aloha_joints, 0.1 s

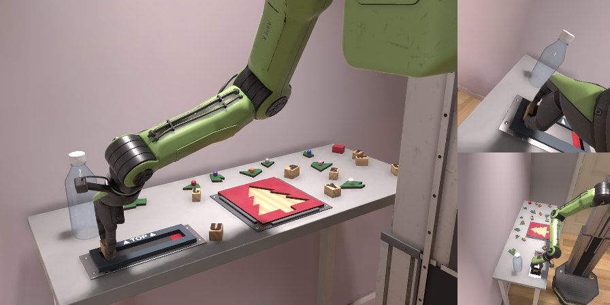R joints -20 39 100 -81 109, 314 -473 43, 12 1 -99, -6 -100 -2, 17, tips 15 24 124, 15 69 126, 6 44 63, -10 43 56. Torso joints 887. Base. Camera 500 317 491, -48 -81 -33, -86 52 -3
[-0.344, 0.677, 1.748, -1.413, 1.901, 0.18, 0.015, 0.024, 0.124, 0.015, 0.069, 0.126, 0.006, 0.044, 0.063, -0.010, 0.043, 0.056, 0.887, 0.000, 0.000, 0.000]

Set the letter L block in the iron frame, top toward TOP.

[-0.341, 0.672, 1.737, -1.403, 1.898, 0.02, 0.016, 0.036, 0.122, 0.017, 0.058, 0.123, 0.006, 0.044, 0.063, -0.010, 0.043, 0.056, 0.887, 0.000, 0.000, 0.000]
